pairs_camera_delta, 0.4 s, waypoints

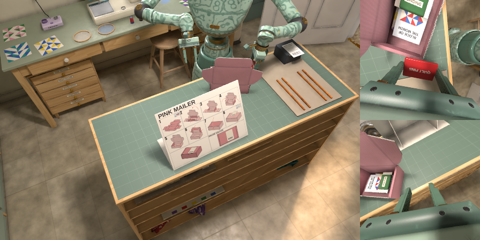R 61 -334 1585, 13 97 21, -99 15 -5, 45. L 411 -311 1592, -12 58 81, -1 -81 58, 79. Base. Camera 1220, -4 -59 -81

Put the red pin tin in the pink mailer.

R: position x=+0 y=+0 z=+0 | L: position x=-98 y=+28 z=-26 rotation rx=-0.3 ry=+10.6 rz=-1.0 grip=-4 | base forward=+0 left=+0 turn_left=+0.0
